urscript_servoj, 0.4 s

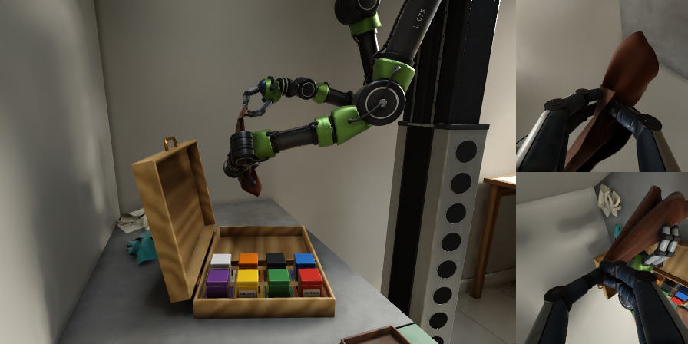R joints -12 -28 133 -12 -13 -152, 488 -120 402, 75 30 -59, -64 11 -76, 0, tips 0 -5 142, 12 5 145, -12 6 145. L joints -15 12 65 59 -57 -151, 479 -110 210, -36 -91 -21, 78 -17 -60, 0, tips 0 5 141, 12 -7 144, -12 -7 144. Torso joints 832. Base. Camera 530 827 399, -8 -97 -22, -100 9 0
servoj([-0.2108, -0.4884, 2.3269, -0.2176, -0.2344, -2.6507]) # right
rq_move(255) # right
set_thumb([0.000, -0.005, 0.142]) # right
set_index([0.012, 0.005, 0.145]) # right
set_middle([-0.012, 0.006, 0.145]) # right
servoj([-0.2660, 0.2076, 1.1336, 1.0231, -0.9982, -2.6432]) # left
rq_move(255) # left
set_thumb([0.000, 0.005, 0.141]) # left
set_index([0.012, -0.007, 0.144]) # left
set_middle([-0.012, -0.007, 0.144]) # left
set_torso([0.832])
set_base([0.000, 0.000, 0.0000])

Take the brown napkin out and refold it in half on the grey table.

set_thumb([0.000, 0.004, 0.138]) # right
set_index([0.012, -0.003, 0.141]) # right
set_middle([-0.012, -0.002, 0.142]) # right
servoj([-0.2639, 0.2119, 1.1252, 1.0247, -0.9975, -2.6482]) # left
set_thumb([0.000, -0.001, 0.139]) # left
set_index([0.012, -0.001, 0.142]) # left
set_middle([-0.012, 0.000, 0.142]) # left
set_base([0.000, 0.000, -0.0001])
